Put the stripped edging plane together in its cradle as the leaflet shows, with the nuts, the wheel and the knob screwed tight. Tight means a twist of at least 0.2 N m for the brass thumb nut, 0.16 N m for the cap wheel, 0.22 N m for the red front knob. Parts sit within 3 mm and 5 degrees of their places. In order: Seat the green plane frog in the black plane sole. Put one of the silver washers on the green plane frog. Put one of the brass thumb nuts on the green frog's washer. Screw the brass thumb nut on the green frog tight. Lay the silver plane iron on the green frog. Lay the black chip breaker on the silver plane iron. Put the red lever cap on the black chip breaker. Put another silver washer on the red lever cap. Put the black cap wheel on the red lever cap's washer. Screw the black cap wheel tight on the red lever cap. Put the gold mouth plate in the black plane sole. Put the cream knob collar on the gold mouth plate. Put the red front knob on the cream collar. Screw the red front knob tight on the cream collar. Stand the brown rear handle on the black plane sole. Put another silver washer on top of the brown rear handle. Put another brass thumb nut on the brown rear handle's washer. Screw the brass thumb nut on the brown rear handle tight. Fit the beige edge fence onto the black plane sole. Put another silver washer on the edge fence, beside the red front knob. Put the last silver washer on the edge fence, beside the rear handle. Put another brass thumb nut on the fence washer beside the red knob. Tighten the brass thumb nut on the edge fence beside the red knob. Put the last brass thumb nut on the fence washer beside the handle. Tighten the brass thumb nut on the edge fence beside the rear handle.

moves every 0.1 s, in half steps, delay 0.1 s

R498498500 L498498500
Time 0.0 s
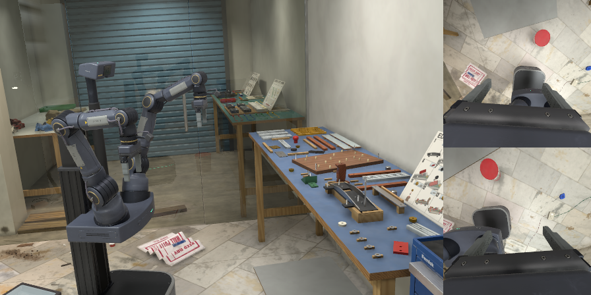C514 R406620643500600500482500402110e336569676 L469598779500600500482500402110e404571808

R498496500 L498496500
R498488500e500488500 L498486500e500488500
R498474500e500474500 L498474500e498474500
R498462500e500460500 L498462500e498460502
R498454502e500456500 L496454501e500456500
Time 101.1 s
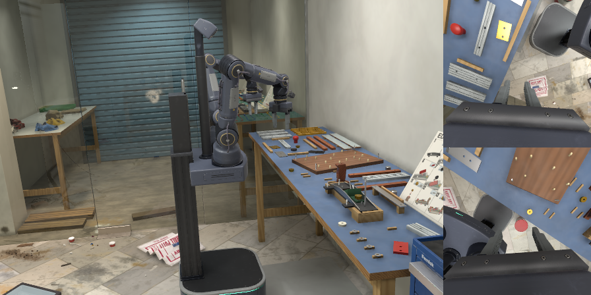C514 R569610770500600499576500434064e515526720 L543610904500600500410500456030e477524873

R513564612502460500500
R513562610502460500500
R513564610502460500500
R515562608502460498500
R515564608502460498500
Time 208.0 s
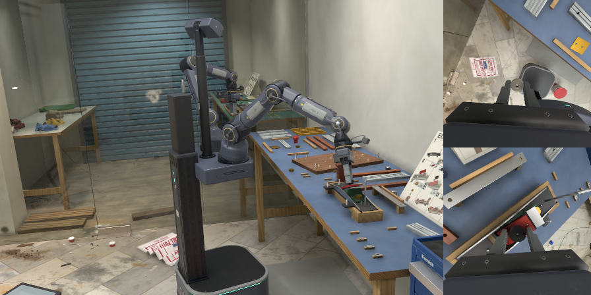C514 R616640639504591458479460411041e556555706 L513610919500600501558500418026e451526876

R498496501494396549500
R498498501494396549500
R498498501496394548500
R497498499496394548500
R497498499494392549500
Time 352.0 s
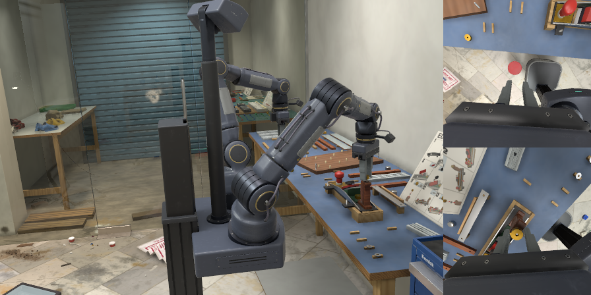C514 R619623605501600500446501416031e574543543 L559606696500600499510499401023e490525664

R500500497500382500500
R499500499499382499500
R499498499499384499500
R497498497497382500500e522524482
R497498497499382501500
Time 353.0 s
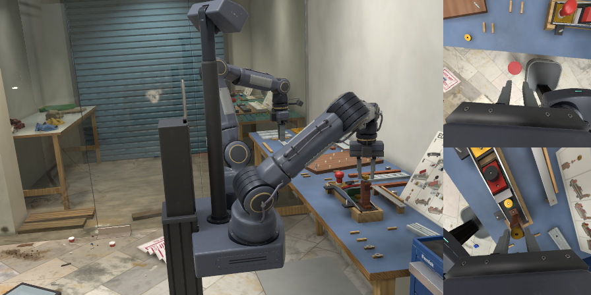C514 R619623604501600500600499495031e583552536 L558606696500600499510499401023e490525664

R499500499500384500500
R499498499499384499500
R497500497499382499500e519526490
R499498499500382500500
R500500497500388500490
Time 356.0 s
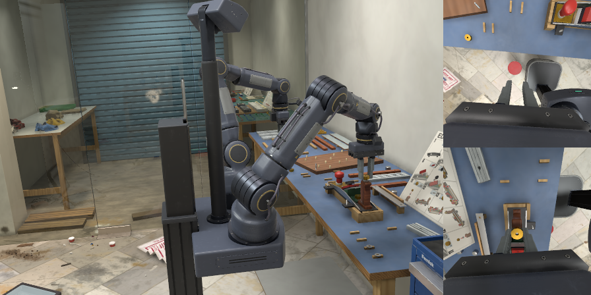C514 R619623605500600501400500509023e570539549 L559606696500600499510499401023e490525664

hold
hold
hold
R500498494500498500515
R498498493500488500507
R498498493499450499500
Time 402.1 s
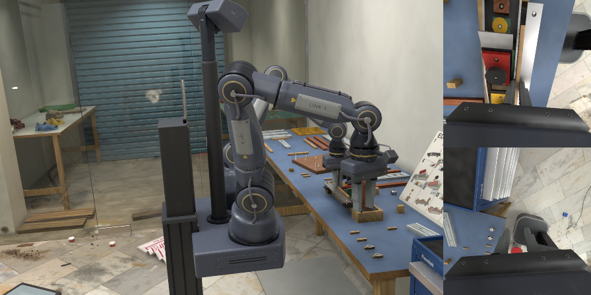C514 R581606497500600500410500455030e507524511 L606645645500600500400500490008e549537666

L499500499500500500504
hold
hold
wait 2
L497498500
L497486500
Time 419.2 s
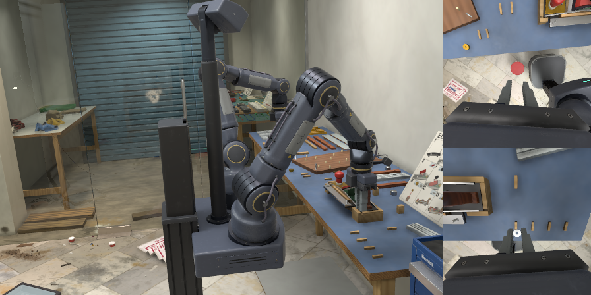C514 R605639583500600499522499402017e564534535 L558606696500600500492500400023e489525666

R499496626501494499500
R499498615501492499500
R499502594
R499506569501496499500
R499514540
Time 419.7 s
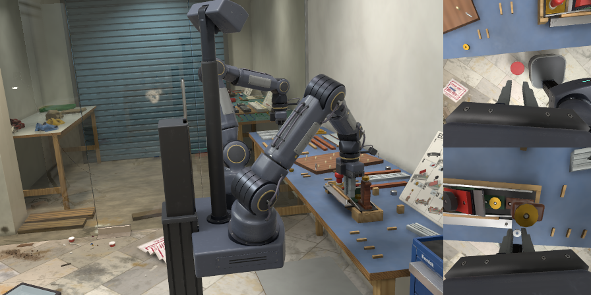C514 R605639608500600500526500403017e571540552 L558606696500600500492500400023e489525665

R499518516
R500514500
hold
hold
hold
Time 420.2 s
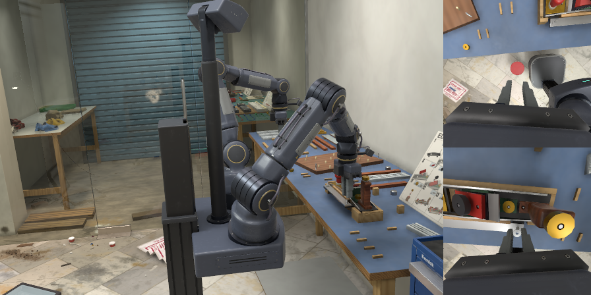C514 R605642612501600500527500404017e572542554 L558606696500600500492500400023e489525665

hold
hold
hold
hold
hold
R498498496
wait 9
R498502496
R497506497501500501500
R496510496
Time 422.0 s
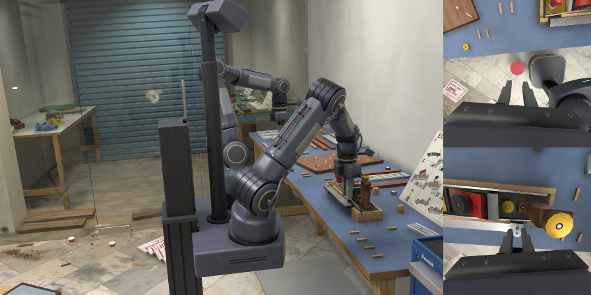C514 R605643612501600500527500404017e572542554 L558606696500600500492500400023e489525665

R496510496
R497510497
R497508497
R499506499
R499506499
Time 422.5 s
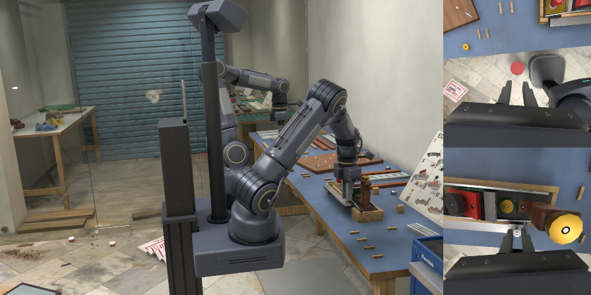C514 R605645612500600500527500404017e573543555 L558606696500600500492500400023e489525665

R499508499
R497508497
R497508497
R497510497
R497510497
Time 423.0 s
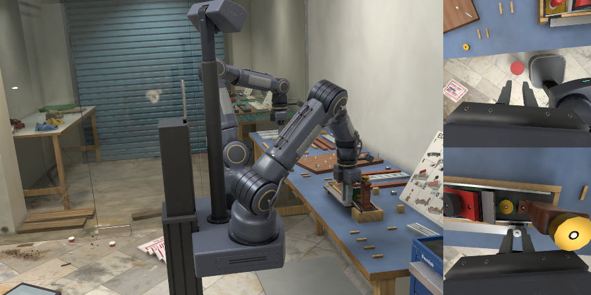C514 R605647612500600501527500404017e573544555 L558606696500600500492500400023e489525665

R498510496
hold
hold
R499500499499500501500
hold
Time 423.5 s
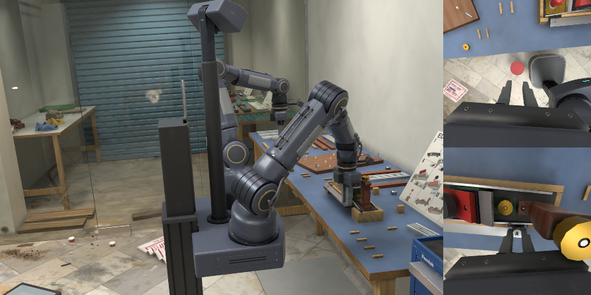C514 R605649612500600501527500404017e574544556 L558606696500600500492500400023e489525665

hold
R499500499501500499515
R499500499500500500506
hold
hold
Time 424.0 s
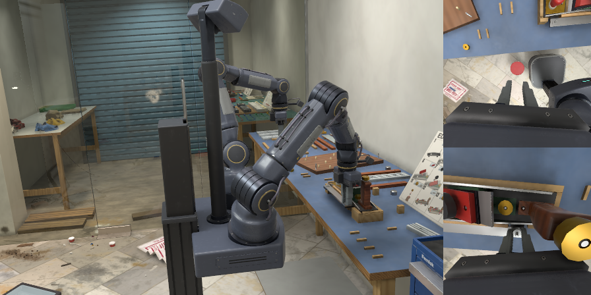C514 R605649612500600500527500404023e574544556 L558606696500600500492500400023e489525665

R499498499 L499500499500500500518
R497486497 L500506508500496500500
R497470494 L507516522500492500500
R494456473 L515532549500482500500
R489454447 L525550571500474500500
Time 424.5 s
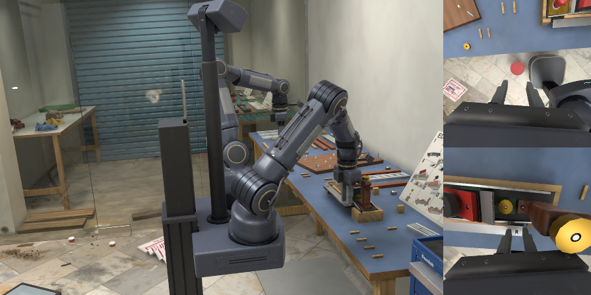C514 R605645611500600500527500404023e572542553 L559608699500600499496499400041e494525666

R483454415 L530562589500468500500
R477456391 L532570599501466499500
R475460378 L534572603503464500500
R474460377500500500500 L534572606503462500500
R474460374 L535572607501462499500
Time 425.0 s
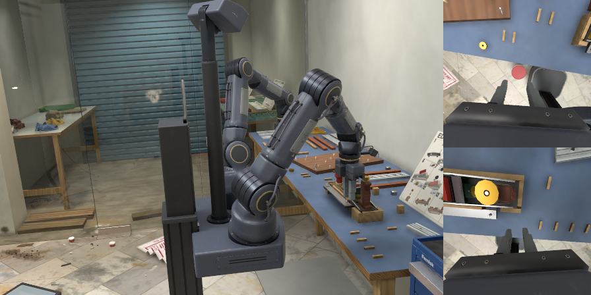C514 R600634587500600500527500404023e559531532 L568625723499600499525499403041e524530675

R474460374 L534572606501464499500
R474460374 L533568597501466499500
R474460374 L530562586503468500500
R472460375 L522554565503476500500
R472460373 L515550546501484499500
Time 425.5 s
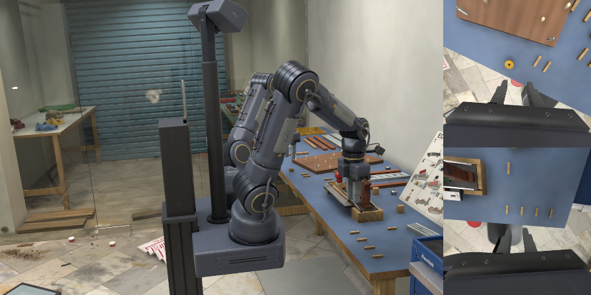C514 R593623553500600501527501404023e536525514 L576644749499600500554500416041e543548689

R474460374 L508538524501492499500
R475460375 L503526508501496499500
R475460375 L501514499
R475460375
R477460377
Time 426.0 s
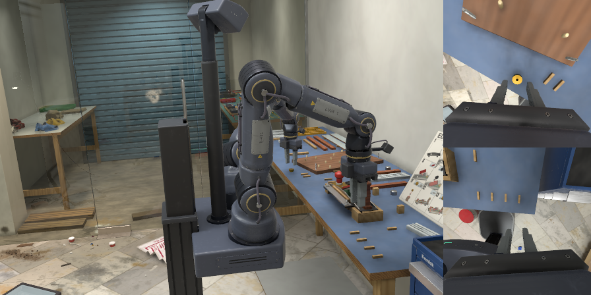C514 R587614525500600501527501404023e515524510 L577651753499600500557500418041e546553692

R476464384 L499498499
R479470403
R484474419
R490482445
R492490464
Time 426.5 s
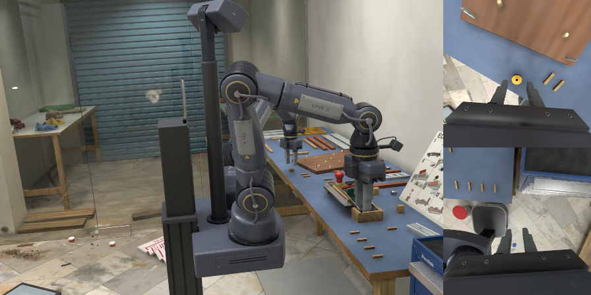C514 R583606500500600501527501404023e508524511 L577651753500600500557500418041e546553692

hold
R497498492
hold
hold
L499508499
L500518500
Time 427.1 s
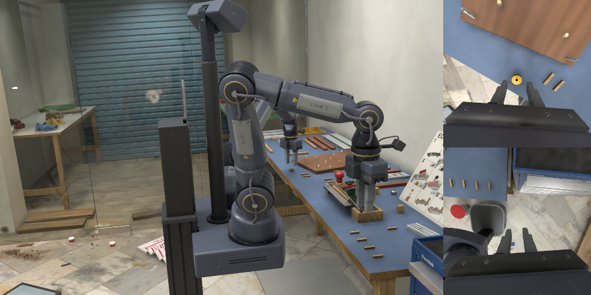C514 R582606497500600500527500404023e508524511 L577651753500600500557500418041e546553692

L499528501
L499528501501500499500
L497524500
L497516497
hold
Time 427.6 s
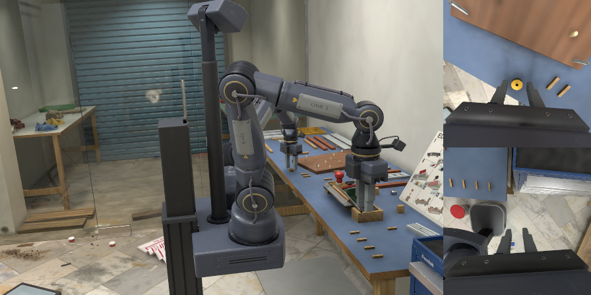C514 R582606497500600500527500404023e508524511 L577658753500600500557500418041e548556694

L499500499
hold
L500498500500500500460
L499498499
hold
hold
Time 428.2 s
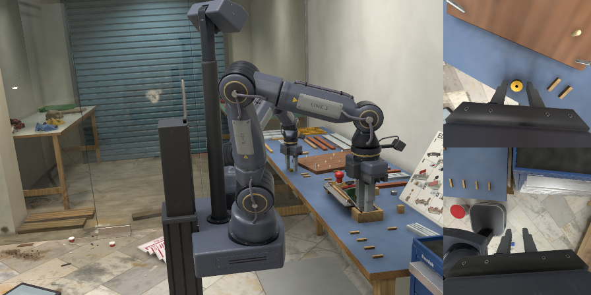C514 R582606497500600500527500404023e508524511 L578658753500600500557500418027e548556694

hold
hold
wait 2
L499480499
L500462494
L506448470500494500500
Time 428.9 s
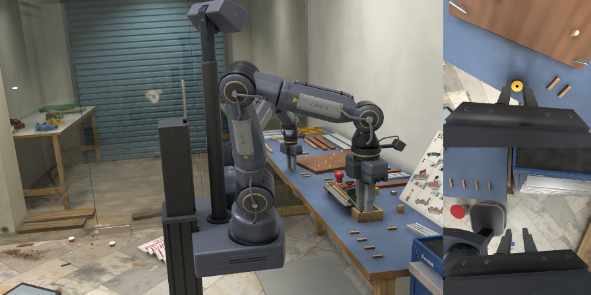C514 R582606497500600500527500404023e508524511 L578653752500600500557500418023e547555693

L513442441500486500500
L522438410500480500500e492436434
L525442391500476500500e489436426
L530452377499472499500e485440424
L530466371497470500500
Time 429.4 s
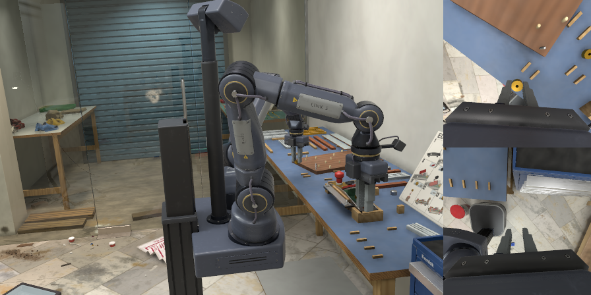C514 R582606497500600500527500404023e508525511 L583641730501600501571500429023e543539677

L530482368497470500500
L530492371499472501500
L531496369500472500500
L531498367500470500500
L530496371499470499500
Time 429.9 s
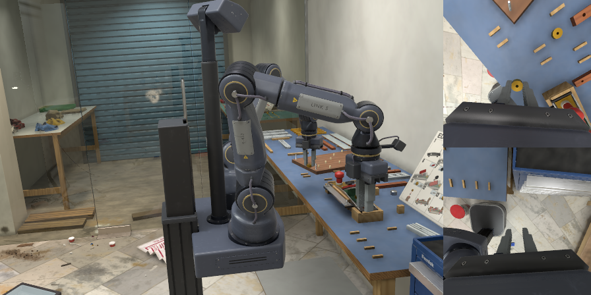C514 R582606496500600500527500404023e508525511 L592638694500600501588500453023e541531661

L532492372497470500500
L529490378497472500500
L524488393499476501500
L518492414500480500500
L515498435500484500500e509500460
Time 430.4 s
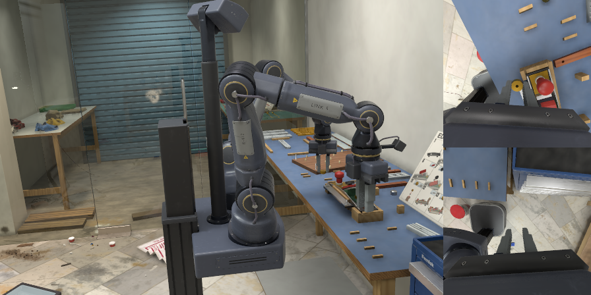C514 R582606496500600500527500404023e508525511 L599636668500600500596500471023e541528647

L508510464e513504474
L502518486
L500514497499500499500
L499506501
hold
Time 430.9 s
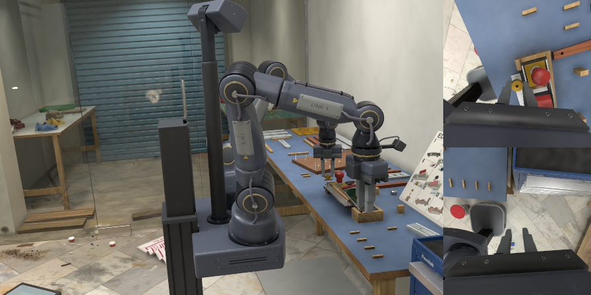C514 R582606496500600500527500404023e508525511 L600639663500600500597500475023e544529644

L497498500
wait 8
L497500500
L499504499
L497508497
R499498501 L497508497
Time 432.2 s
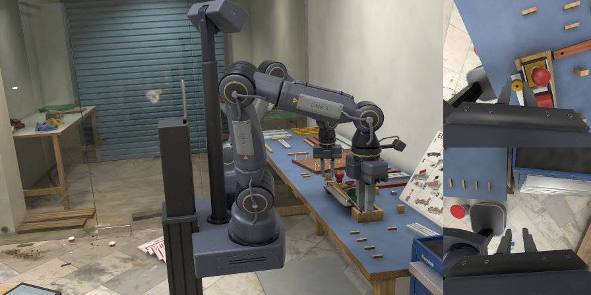C514 R582606496500600500527500404023e508525511 L600640663500600500597500475023e544529644

L497508497
L498508496
L497510497
L499508499
L497506500
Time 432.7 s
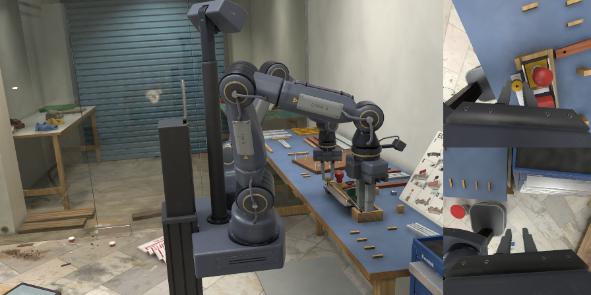C514 R582606496500600500527500404023e508525511 L600643662500600500597500475023e546530644

L497506500
L497508500
L499510501
L499510501
L497506500
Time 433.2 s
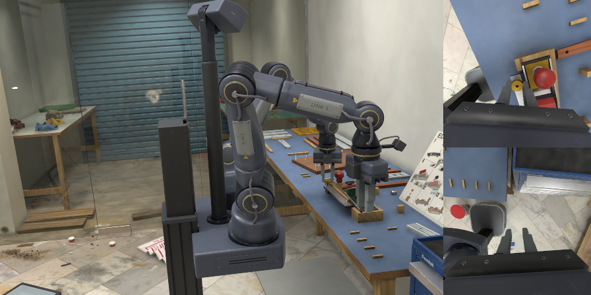C514 R582606496500600500527500404023e508525511 L600645662500600500597500475023e547531644

L497504500
L497498500
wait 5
L499498501500502500507
L499498501500510500500
L499498501500546500500
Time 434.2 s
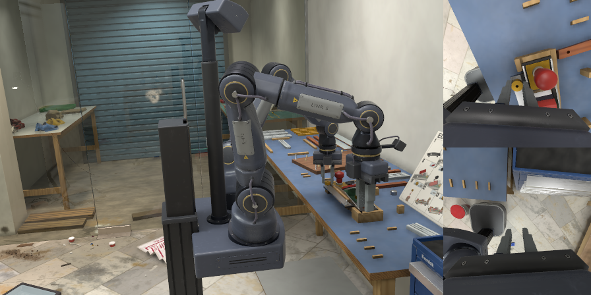C514 R582606496500600500527500404023e508525511 L600645662500600500596500474023e547531644

L499498501500586500500
L499498501500608500500
L499498501500614500500
L499498501500612500500
L499498501501612499500
